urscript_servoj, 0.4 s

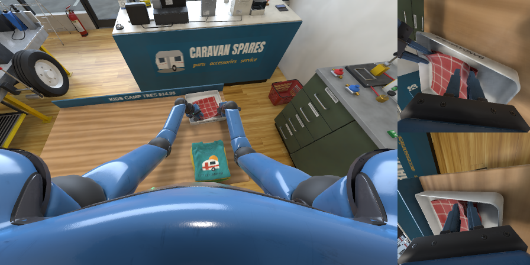R joints -4 25 62 5 -54 -100, 702 -160 35, 54 11 -83, -82 -17 -55, 20. L joints -12 32 51 30 -65 20, 653 -12 40, 23 -52 -83, -22 80 -56, 20. Torso joints 722. Base. Head 0 62. Camera 95 0 829, 47 0 -88, 0 -100 0
servoj([-0.0616, 0.4354, 1.0886, 0.0953, -0.9460, -1.7504]) # right
rq_move(200) # right
servoj([-0.2110, 0.5580, 0.8952, 0.5305, -1.1326, 0.3549]) # left
rq_move(200) # left
set_torso([0.722])
set_base([0.000, 0.000, 0.0000])
set_head([0.0006, 1.0825])

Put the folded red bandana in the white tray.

servoj([-0.0622, 0.3806, 1.2170, 0.0903, -1.0192, -1.7417]) # right
servoj([-0.1817, 0.5169, 0.9967, 0.5259, -1.1985, 0.3603]) # left
set_base([0.000, 0.000, -0.0002])
